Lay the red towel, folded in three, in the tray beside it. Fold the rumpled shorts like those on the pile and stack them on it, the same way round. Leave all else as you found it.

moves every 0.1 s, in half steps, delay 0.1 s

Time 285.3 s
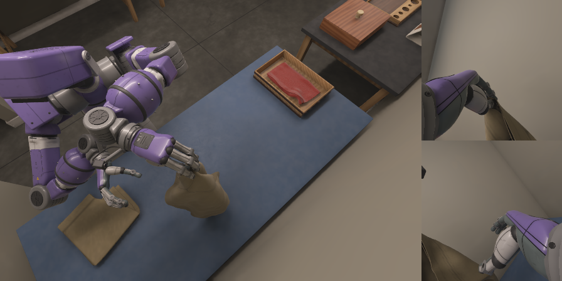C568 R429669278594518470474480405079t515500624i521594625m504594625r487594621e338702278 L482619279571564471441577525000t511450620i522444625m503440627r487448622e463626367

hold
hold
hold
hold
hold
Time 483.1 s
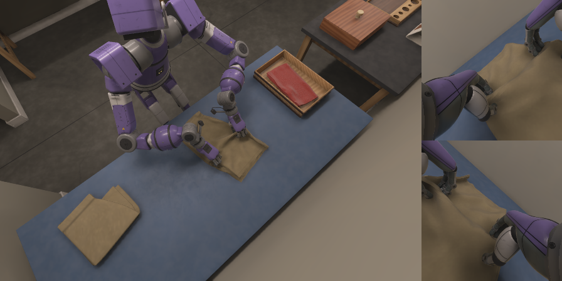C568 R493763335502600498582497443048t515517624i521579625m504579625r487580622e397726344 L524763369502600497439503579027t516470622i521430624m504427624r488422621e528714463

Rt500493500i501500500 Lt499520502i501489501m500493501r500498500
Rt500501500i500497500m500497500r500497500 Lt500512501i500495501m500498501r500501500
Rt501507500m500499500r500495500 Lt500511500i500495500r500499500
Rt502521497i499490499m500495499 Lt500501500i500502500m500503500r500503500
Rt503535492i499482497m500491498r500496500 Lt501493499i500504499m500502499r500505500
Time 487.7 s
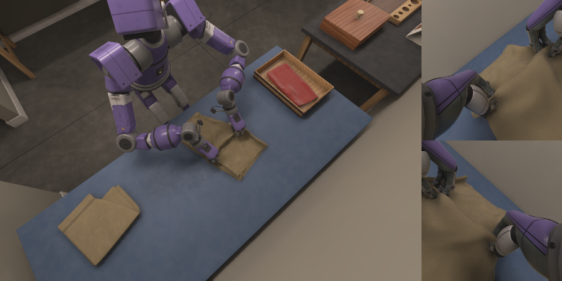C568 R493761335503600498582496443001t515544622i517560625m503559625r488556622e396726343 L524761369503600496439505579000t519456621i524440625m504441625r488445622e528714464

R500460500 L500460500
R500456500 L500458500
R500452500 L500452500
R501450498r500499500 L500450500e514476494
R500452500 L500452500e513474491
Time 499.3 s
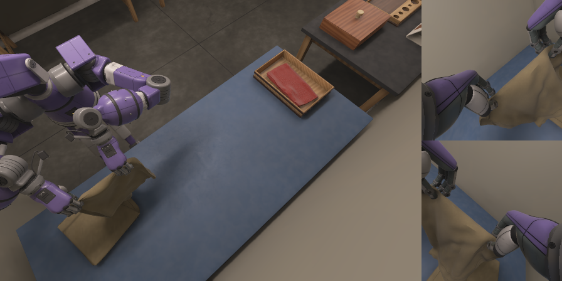C568 R373689269504600497578495438000t516544622i517560625m504558625r488555622e291680264 L408689300503600495446506584000t519456621i524440625m504441625r488446621e440671374

R433500481501490498500 L421500490498492499500e480440456
R421502478501490498500 L411502489498492499500e472428449
R413502475499490497500 L401502488498492499500e458422439
R410502474498490499500e389494535 L395500487498492499500e443416434
R403504474500490500500 L391502485500492500500e425410431
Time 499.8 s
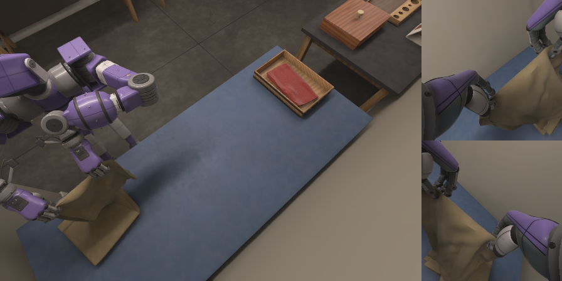C568 R354689264507600496583492445000t516544622i517560625m504558625r488555622e269680268 L386689297504600494440508580000t519456621i524440625m504441625r488446621e434656363

R405504475501490498500 L393502486500492500500e414410438
R409502476501490498500 L397502489498492499500e408418446
R417502478498490499500 L404502491498492499500e412450448
R426504481498490499500 L416506493498492499500e418470454
R438506485499490497500 L429506493498494499500e424468468
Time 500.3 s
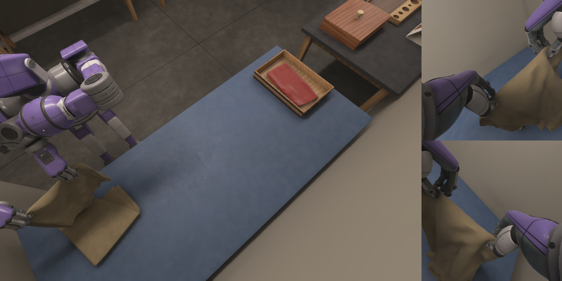C568 R328691258508600496589491455000t516544622i517561625m504558625r488555622e233662292 L356691295506600493434509574000t519456621i524440625m504441625r488446621e406634345

R451504489499490496500 L447506496498494499500e439474479
R466506494501490498500 L464506501498492499500
R481514500500494500500 L480514502
R491524503 L491522503
R494534505i503478491 L494532505
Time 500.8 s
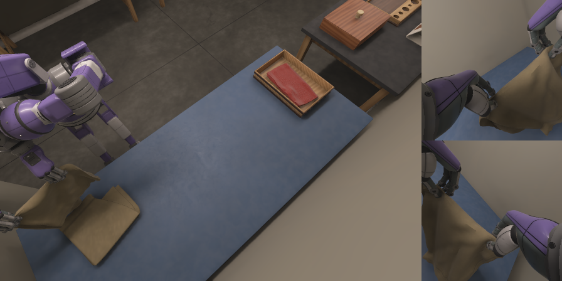C568 R320694257510599496591489461000t516544622i517561625m504558625r488555622e227654302 L347694295507599492430511571000t519456621i524440625m504441625r488446621e395632340

R494542505 L494540505e499530483
R497544503 L497546503
R499544502 L498546499
R503546499 L503546499502500501500e505542483
R506550495501502503500 L505550497503500503500e515554484
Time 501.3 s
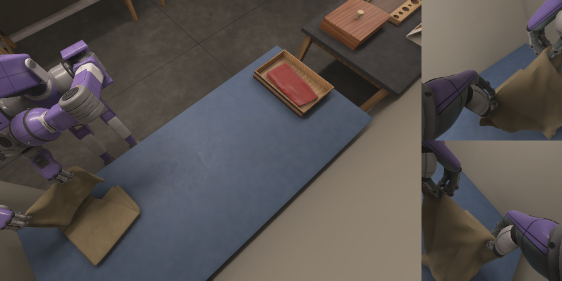C568 R319706258510599496591490460000t517544622i518561625m504558625r488555622e227653303 L347706295507599493430510571000t519456621i524440625m504441625r488446621e395640336

R511550493 L511552493e521564486
R516548490501502503500 L516548490501500503500e523564488
R519538487501502503500 L519538487501500503500
R519530487501502503500 L521530486e525552501
R524520482501502504500 L524520482501500503500e530556505
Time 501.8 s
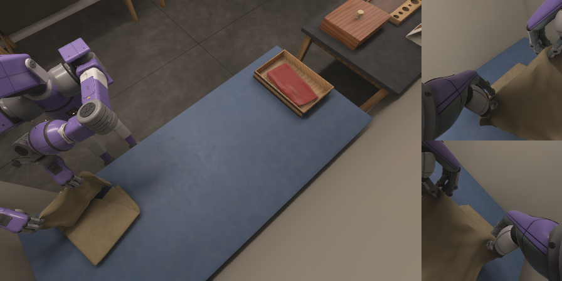C568 R323718255507600497591492459000t517544622i518561625m504558625r488555622e231659295 L351718292505600495430507571000t519456621i524440625m504441625r488446621e401656334

R532514477501502504500 L532514478503500503500e531548509
R540510473503502505500 L540510473503500503500
R545504468501502504500 L545506468503500503500
R547504469501502504500 L545506468503500503500e524494516
R542504471501502504500 L542504471503500503500t501471484e521488515
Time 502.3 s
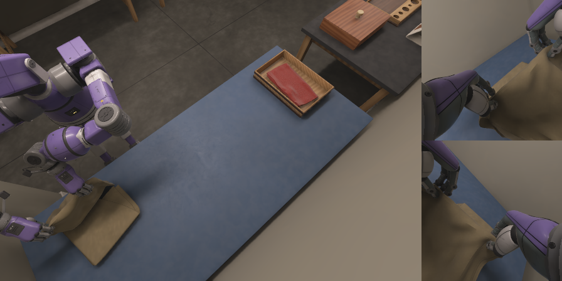C568 R334721247503600499590497457000t517544622i518561625m504558625r488555622e241674284 L361721285502600498430503571000t519456621i524440625m504441625r488446621e409662337

R532502477501504504500 L534500477501500503500e519490514
R521500486 L522500484501500504500
R510500495 L509500492501500503500m501512494r500501500
R503500499 L503500499i495523490
R500500500500500500500 Lm501513494
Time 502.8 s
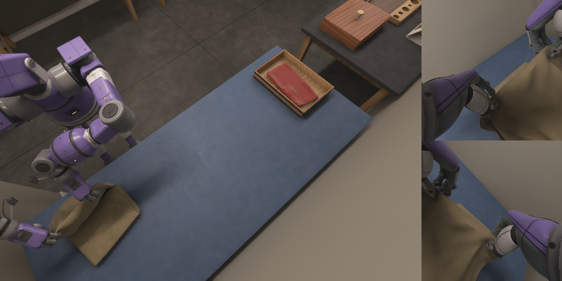C568 R339721244501600500590499456000t517544622i518561625m504558625r488555622e247679280 L366721281500600500430500571000t519455622i525439626m504441625r488446622e412661339

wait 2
Lr500501500
hold
R506502495501500503500 L506502495
R516508488503500505500 L516508488503500503500
R531516482503500505500 L529516482505500506500
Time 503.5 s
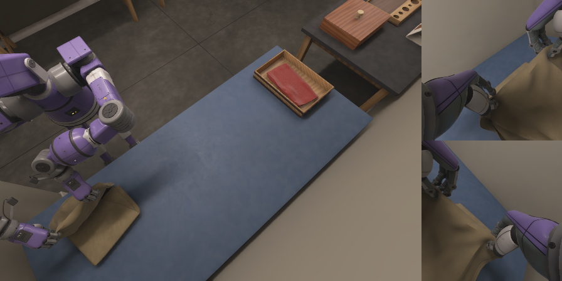C568 R339722243499600500590501456000t517544622i518561625m504558625r488555622e250681278 L367722280500600500430500571000t520456622i526440626m504441625r488447621e412662339

R539522476502500507500 L539522476505500506500
R539524474502500507500 L539526476505500506500
R534524479503502505500 L534524479505500506500
R529524482503502505500 L529524480503500503500
R527524481500502506500 L525524480503500503500
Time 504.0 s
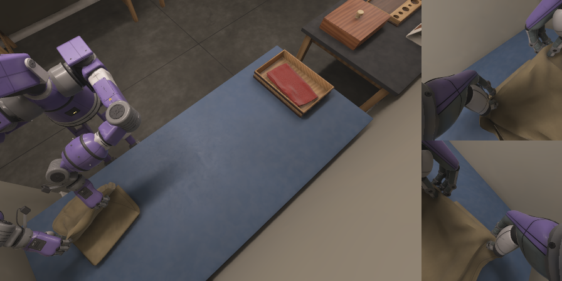C568 R348727237494600503589507455000t517544622i518561625m504558625r488555622e260688273 L375727275495600505430493571000t520456622i526440626m504441625r488447621e415666341

R527524481500502506500 L525526480503500505500
R527526481503502505500 L527528481505500506500e502512501
R524528482503502505500 L526528483
R527530481503500505500e540508492 L527528481503502503500
R529532480501500504500 L527532481503500505500
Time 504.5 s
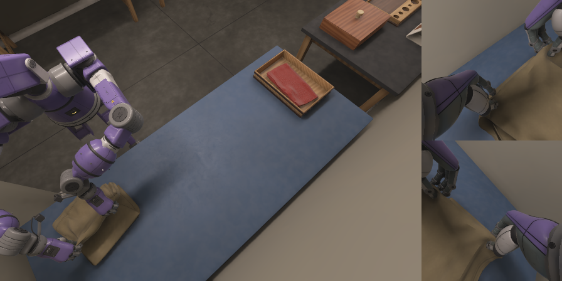C568 R355735232488599506588513454000t517544622i518561625m504558625r488555622e274693270 L383735269491599509430487571000t520456622i526440626m504442625r488447621e416671341

R529534482501500504500 L529534482505500506500
R526534483503500505500 L527534481
R524530482503500505500 L522530482503500503500
R522528484503500505500 L521528486503500503500
R519524485501500504500 L521526486503500505500
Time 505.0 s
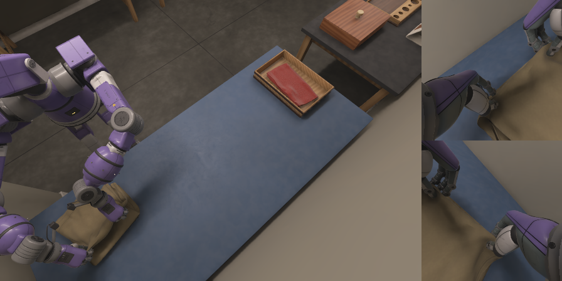C568 R362744227484598509587518455000t517544622i518561625m504558625r488555622e283696269 L389743264487598513431482570000t520456622i526440626m504442625r488447621e414676341

R519524487501500504500t503530483 L519524487503500505500
R519522487501500504500 L519522487503500503500t501470483
R516518490501500504500m501489495 L514518490501500503500
R511512493r500499500 L511512493501500503500i493523490
R508508496499500502500 L508508496
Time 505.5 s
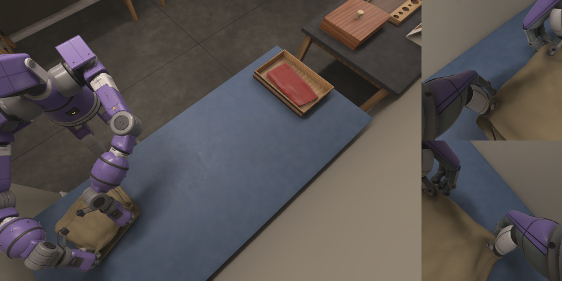C568 R367750224479597511586523456000t517544622i519561625m504558625r488555622e294697269 L394750261483597516432477569000t520456622i526440626m504442625r488447621e412681339

hold
L501500498500500500500
Lt501469482
L500500500
R501502498 L500502500m501512494r500501500
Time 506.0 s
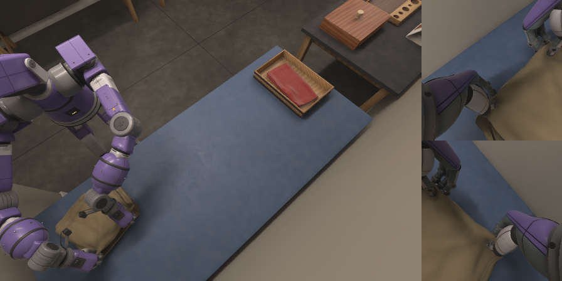C568 R367751223479597510586524456000t517544622i519561625m504558625r488554622e294697269 L394751260483597517432476569000t519456622i526440626m503442625r488447621e411681339

R503504497502500501500 L503506497502500501500
R506508495501500503500 L506508495
R508512494 L508512494
R508514496 L508512494
R508512496 L506510495501500503500
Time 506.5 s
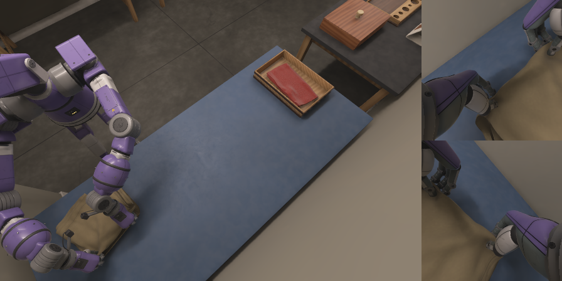C568 R368753222478597511586525456000t517544622i519561625m504559625r488554622e298698269 L395753259482597518432475569000t519456622i526440626m503442625r488448621e410683339

R505508497501500503500 L505508497
Rm500488494
R501504498500502500500 Li494524489
R501504498
Ri501477490
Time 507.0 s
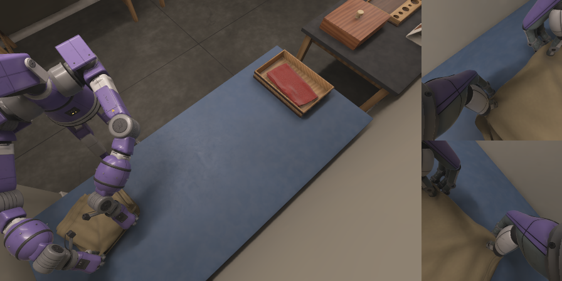C568 R369753222477597512586526455000t517544622i519561625m504559625r488555622e299698269 L396754259481596518432474569000t518455622i521439626m503442625r488448621e409683338

hold
hold
Rt502525487i504479492m501490495r500500499 Lt502475487i499522491m502510496r500499500
Rt500510496i504487496m501495498r500502499 Lt499490496i500513496m501505498r500496500
R501502498500500500500t498494501i503496499m501499499r500504500 Lt498506502i502504499m501500500r500493500
Rt497491502i501498500m500501500r500504500 Lt497510502i503502499m500498500r500494500
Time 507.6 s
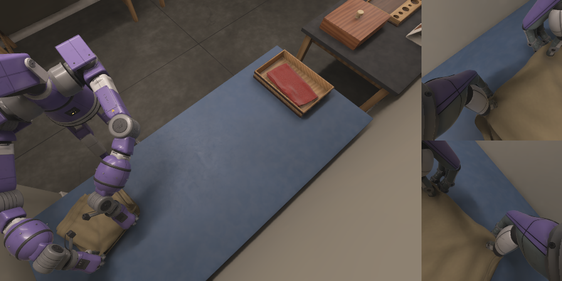C568 R369754222477597512586526455001t518544622i520561625m504558625r488555622e299698269 L396754259481597518432474569000t518456622i518439626m504443625r488447621e409683338

Rt496491502i501498500r500503500 Lt496510502i501502499
R500502500t497492501i501500500m500501500r500503500 Lt496507501i501502499
Rt498490501i501504500m500504500r500505500 L500500500t497510501i501496500m500495500r500495500
R500500500t499495501i501501500m500501500r500501500 L500498500t498505500i500499500m500499500r500498500
R501498498t500492500i500506500m500505500r500505500 L501498498t499509499i499494500m500495500r500494500
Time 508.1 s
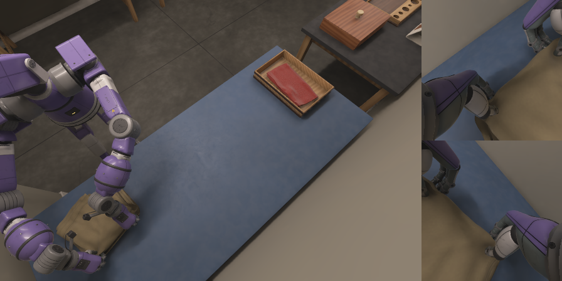C568 R369754222477597512586526455015t514531625i521561625m504561625r488561622e299698269 L396754259481597518432474569014t514469625i522441625m504440625r488440621e410683338

R503496499t501500500i500501500m500501500r500501500 L503496499t501500500i499498500m500499500r500499500
Rt501497499i499506500m500506500r500506500 Lt502503500i500493500m500494500r500494500
R503498499t501501500i500503500m500503500r500503500 L503498499t502498500i500497500m500497500r500497500
R503496499t501497500i500506500m500506500r500506500 L501498498t501504500i500493500m500493500r500493500
Rt501500500i500502500m500503500r500502500 L501498498t500501500i500497500m500497500r500497500
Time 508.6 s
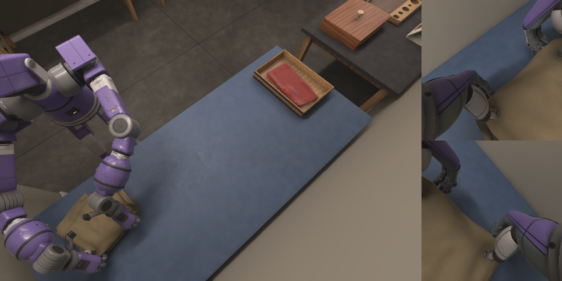C568 R369753222477597512586526455026t515526624i521567626m504567625r488567622e300697269 L397753259482597518432474569026t515474625i521433625m504434625r488433621e410683338

Rt500495500i500505500m500505500r500506500 Lt500505500i500495500m500495500r500495500
Rt500490500i500509500m500509500r500510500 L500498500t500509500i500491500m500491500r500491500
Rt500487500i500512500m500512500r500512500 L500498500t500513500i500488500m500488500r500488500
R501498498
Rr500504500 Lt500505500i500496500
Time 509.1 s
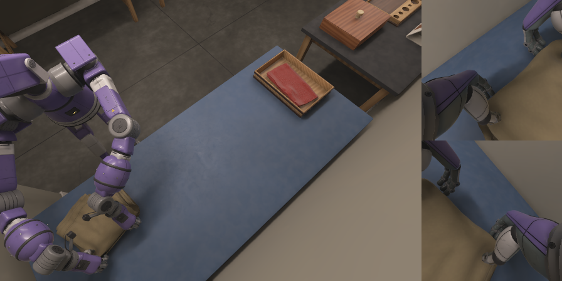C568 R370753221477597512586526455050t515514625i521580626m504580626r488580622e300697269 L397753258481597518432474569051t515486625i521420625m504420625r488420622e409683338

R500500500
hold
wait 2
R500498500t500497500i500503500m500503500r500504500 L500498500t500503500i500497500m500497500r500496500
R502494501t500498500i500502500m500502500r500502500 L500494500t500502500i500498500m500498500r500498500
R502488501t500493500i500507500m500507500r500507500 L501488498t500507500i500493500m500493500r500493500
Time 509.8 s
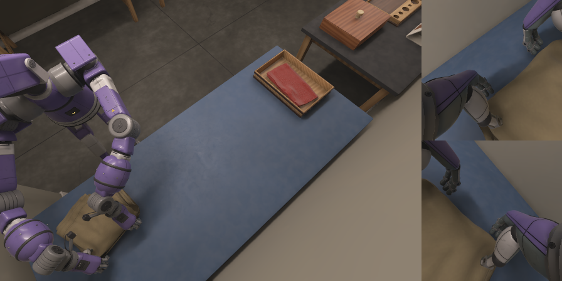C568 R370752221477597512586526455058t515510625i521584626m504584626r488584622e300697269 L397752258481597518432474569059t515490625i521416625m504416625r488415622e410683338

R500484500t500498500i500502500m500502500r500502500 L503484499t500502500i500498500m500498500r500498500e503484499
R501482498t500493500i500506500m500506500r500506500 L502482501t500507500i500494500m500494500r500494500
R501480498t500497500i500503500m500503500r500503500 L500480500t500503500i500497500m500497500r500497500
R500476500t500493500i500507500m500507500r500507500 L498476499t500507500i500493500m500493500r500493500
R497468501t500497500i500503500m500503500r500503500 L498468499t500503500i500497500m500497500r500497500
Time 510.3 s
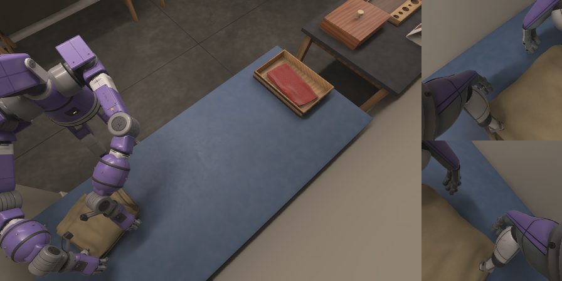C568 R370748221477597512586526455072t515503625i521590626m504590626r487591622e300696268 L397748258481597518432474569073t515497625i521409625m504409625r488409622e410680338

R497462503t500494500i500506500m500506500r500506500 L497462503t500506500i500494500m500494500r500494500
R494460505 L496458505i500497500r500497500
R492458504t500495500i500505500m500505500r500505500 L492458504t500505500i500495500m500495500r500495500
R492462506 L492462506
R486468510 L486468510
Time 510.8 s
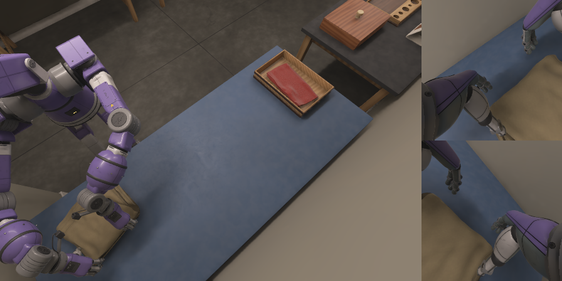C568 R368736222477597512586526455089t515494625i521599626m504599626r487599622e297692267 L395736259482597518432474569090t515506625i521401626m504401626r488401622e413674339

R476470516 L478470516
R466474523e451490495 L466474523e508476507
R457476531 L458474529
R449474537501500498500 L449474537501500498500
R446476540 L444476539
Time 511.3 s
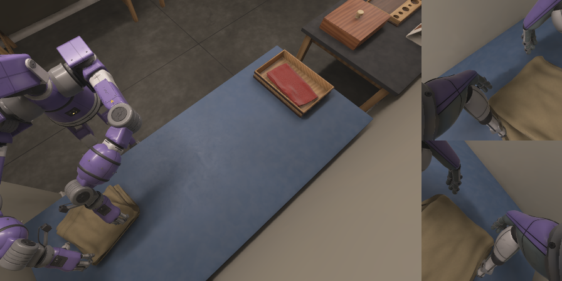C568 R359729230478597511586525455090t515494625i521600626m504599626r487600622e283689267 L386729267482597518432475569090t515506625i521400626m504401626r488400622e416668341

R444478539 L443478541500500500500
R445480537 L446480538
R450484535 L451484535e496482499
R457488531 L457488531
R468490523500500500500 L468490523500500500500
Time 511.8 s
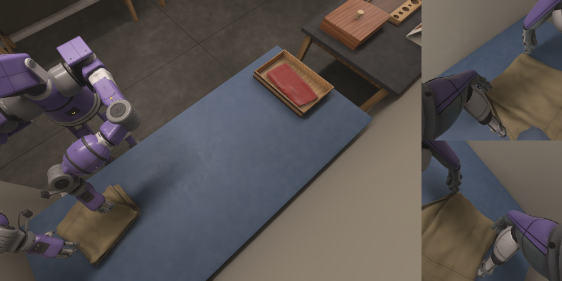C568 R346724239478597511586524455090t515494625i521600626m504599626r487600622e269687269 L373724276483597517432476569090t515506625i521400626m504401626r488400622e416665341

R481494515 L479494514
R492498506 L490498505
L497500501
hold
hold
R497494503t500499500i500501500m500502500r500501500 L499494502500502500500t500501500i500499500m500499500r500499500
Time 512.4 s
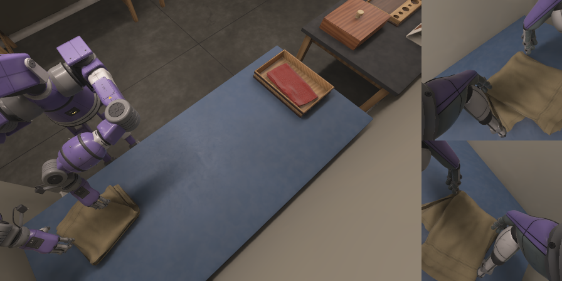C568 R342723242478597511586524455090t515494625i521600626m504599626r487600622e263685271 L369723279483597517432476569090t515506625i521400626m504401626r488400622e415664341

R494488506501502498500t500498500i500502500m500503500r500503500 L500488508500504500500t500502500i500498500m500497500r500498500
R492478512501504498500 L500478515500504500500r500498500
R488472519500504500500t500498500i499502500m500502500r500502500 L500472521500504500500t501502500i500498500m500497500r500497500
R485464522499504502500 L501466525500504500500r500498500
R484460524500504500500t500498499i500502499m500502499r500502500 L500460527500504500500t500502500i500499500m500498500r500498500
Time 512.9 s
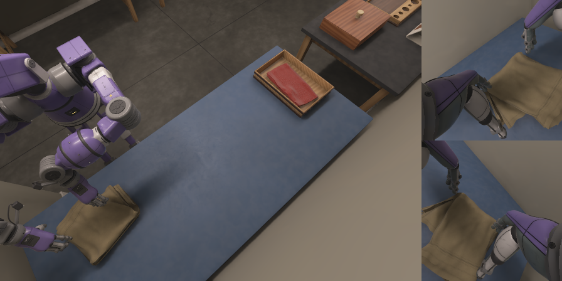C568 R340719244479597511585524453095t515492624i521602626m504602626r487603622e261684272 L369719282483597517434476571095t515508624i521398625m504398626r487398622e417661343

R484458526502504501500 L497458529500504500500
R484460526502504501500t500498500i500504499m501502500r500502499 L497462529502504501500t500502499i500497499m500498500r500498500
R485464522500504500500 L501464525502504501500e507474513
R486468519500504500500t500498500m500502501r500502500 L499468523t500502500m500498500r500498500
R491476514502504501500i500503499m500502500 L499476516500504500500
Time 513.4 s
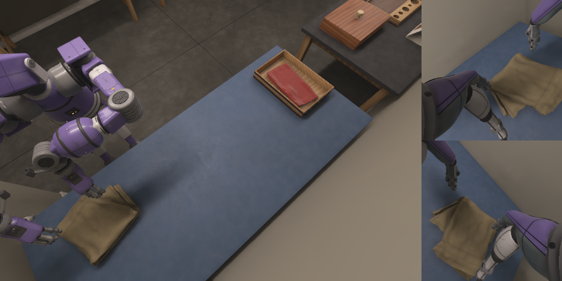C568 R336707252480597512583524450096t515489623i521603625m504605625r487605621e256679273 L369707290484597518437476574096t515511623i521395625m504395626r487394622e421654348

R495484511502504501500m500501500 L501484511i500499500
L501492504
L499498502500502500500
hold
hold
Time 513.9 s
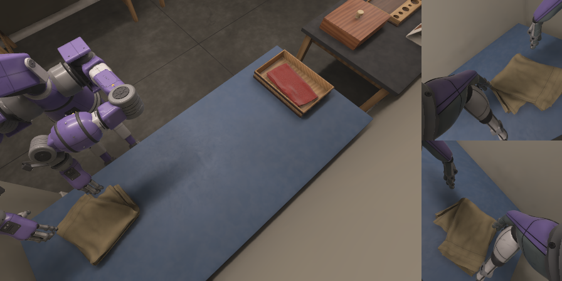C568 R335704254480597513582524448096t515488623i521605624m504606626r487607622e256678273 L369704292484597518438476575096t515512623i521396625m504394626r487393622e422653349

hold
hold
hold
hold
hold
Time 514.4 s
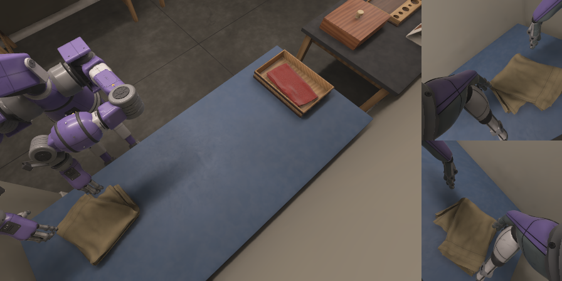C568 R335704254480597513582524448096t515488623i521605624m504606626r487607622e256678273 L369704292484597518438476575096t515512623i521396625m504394626r487393622e422653349

hold
hold
hold
hold
hold
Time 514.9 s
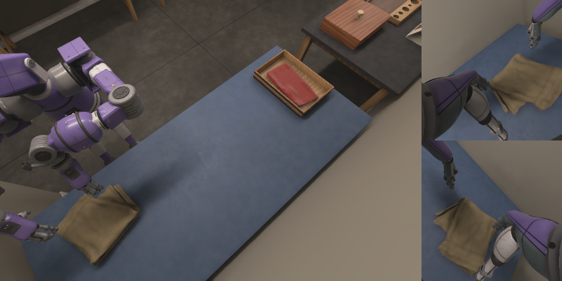C568 R335704254480597513582524448096t515488623i521605624m504606626r487607622e256678273 L369704292484597518438476575096t515512623i521396625m504394626r487393622e422653349

done
